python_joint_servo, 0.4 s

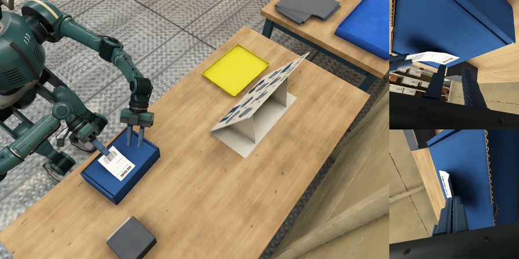R joints 71 33 -71 111 -157 91 -14, 575 -128 900, 81 -12 -58, -57 9 -82, 0. L joints 80 4 -56 45 87 -70 140, 653 -53 922, 21 -68 -70, 96 29 -1, 28. Torso joints 264. Base. Camera 1069 -423 1873, -22 47 -85, 88 47 3
right.servo_j([1.235, 0.571, -1.243, 1.939, -2.733, 1.596, -0.252])
right.gripper.move(0.000)
left.servo_j([1.402, 0.073, -0.971, 0.787, 1.522, -1.227, 2.438])
left.gripper.move(0.028)
torso.move(0.264)
base.move(0.000, 0.000, 0.000)

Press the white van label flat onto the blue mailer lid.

right.servo_j([1.213, 0.578, -1.257, 1.954, -2.756, 1.592, -0.233])
right.gripper.move(0.005)
left.servo_j([1.402, 0.073, -0.971, 0.788, 1.522, -1.227, 2.439])
